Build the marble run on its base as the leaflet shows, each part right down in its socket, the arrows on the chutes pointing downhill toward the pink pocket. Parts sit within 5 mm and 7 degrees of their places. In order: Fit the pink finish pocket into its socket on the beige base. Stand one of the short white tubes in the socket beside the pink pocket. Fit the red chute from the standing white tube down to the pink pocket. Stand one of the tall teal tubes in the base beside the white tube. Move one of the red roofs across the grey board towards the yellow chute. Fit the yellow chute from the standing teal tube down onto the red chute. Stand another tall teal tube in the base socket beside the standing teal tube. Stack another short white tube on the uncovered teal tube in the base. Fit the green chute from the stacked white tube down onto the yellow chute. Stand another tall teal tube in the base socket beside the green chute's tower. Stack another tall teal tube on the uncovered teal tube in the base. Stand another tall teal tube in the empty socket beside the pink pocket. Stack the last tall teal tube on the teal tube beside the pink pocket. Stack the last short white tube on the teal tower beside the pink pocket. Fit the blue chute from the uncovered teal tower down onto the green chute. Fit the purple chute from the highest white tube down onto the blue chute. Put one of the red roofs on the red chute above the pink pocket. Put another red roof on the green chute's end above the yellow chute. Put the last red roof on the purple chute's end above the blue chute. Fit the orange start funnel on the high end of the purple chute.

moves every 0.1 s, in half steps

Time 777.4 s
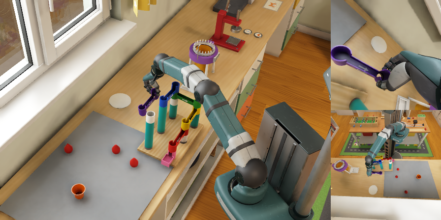C544 R506861649529596493429526566032t515521624i521568625m504567625e557781562

R509404467t500515497i500491498
R509406463498502502500t500516496i500490497m501493498
R510408457t500517496i500489497
R512412451t501519496i499488497m501492498
R513416443498502502500
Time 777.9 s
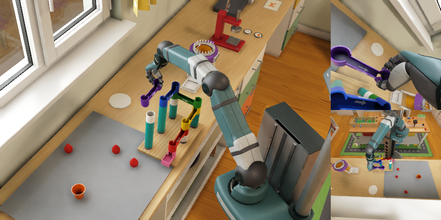C544 R509835637527596492430525567031t515521624i522567625m504567626e562762551

R516420439
R518428431498502502500
R519438427
R519454425498502502500
R516470431
